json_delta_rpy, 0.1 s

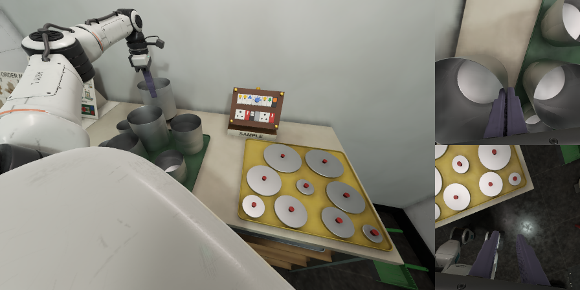R 380 -210 269, 0 0 -100, 0 -100 0, 32. L 407 700 186, 0 -1 -100, -57 -82 1, 2. Base. Head 42 46. Camera 130 54 507, 52 46 -72, 67 -74 0

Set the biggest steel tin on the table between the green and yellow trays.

{"left": {"position": {"x": 1.3, "y": -6.1, "z": 21.1}, "grip": 0.00}}
